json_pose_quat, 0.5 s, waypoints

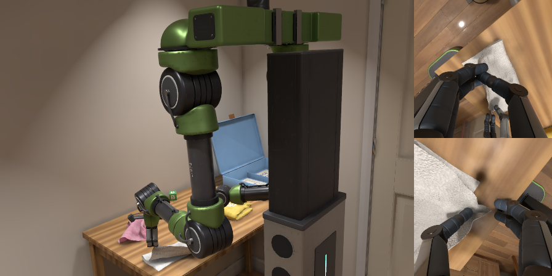R 354 -72 17, 2 1 -100, -84 -54 -2, 35, tips 0 -26 145, 12 26 146, -12 26 146. L 440 116 89, 6 0 -100, 74 -67 4, 0, tips 0 -2 139, 12 -1 143, -12 -1 143. Base. Camera -572 842 782, 68 -70 -24, -73 -69 -5
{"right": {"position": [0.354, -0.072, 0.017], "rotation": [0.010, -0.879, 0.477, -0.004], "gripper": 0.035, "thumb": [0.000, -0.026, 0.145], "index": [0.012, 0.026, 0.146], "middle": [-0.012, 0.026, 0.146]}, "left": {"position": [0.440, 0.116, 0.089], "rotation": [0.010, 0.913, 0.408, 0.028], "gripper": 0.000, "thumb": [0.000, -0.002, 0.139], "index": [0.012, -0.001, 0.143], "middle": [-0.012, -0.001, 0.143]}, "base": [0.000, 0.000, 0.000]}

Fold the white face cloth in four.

{"right": {"position": [0.360, -0.068, 0.015], "rotation": [0.012, -0.879, 0.477, -0.005], "gripper": 0.000, "thumb": [0.000, 0.001, 0.137], "index": [0.012, 0.002, 0.141], "middle": [-0.012, 0.002, 0.140]}, "left": {"position": [0.441, 0.116, 0.089], "thumb": [0.000, -0.021, 0.126], "index": [0.012, 0.017, 0.133], "middle": [-0.012, 0.017, 0.133]}}
